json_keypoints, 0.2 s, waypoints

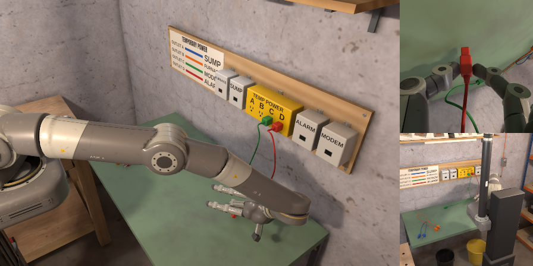R 657 -192 52, -5 72 -69, -68 48 55, 15, tips 0 -20 176, 30 124 158, 0 18 178, -30 124 157. Camera 150 -733 887, 44 70 -57, 84 -54 -1
{"arm": {"points": [662.4, -277.9, 135.7, 668.7, -200.0, 43.0, 644.8, -183.2, 62.0], "thumb": [0.0, -20.2, 175.6], "index": [30.3, 123.6, 158.1], "middle": [0.0, 18.0, 177.7], "ring": [-30.3, 124.4, 157.3]}}

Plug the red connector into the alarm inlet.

{"arm": {"points": [632.3, -290.4, 219.1, 654.2, -213.2, 129.3, 637.7, -203.7, 135.7], "thumb": [0.0, 8.8, 160.6], "index": [30.3, 106.2, 170.7], "middle": [0.0, -24.0, 152.7], "ring": [-30.3, 106.5, 170.4]}}
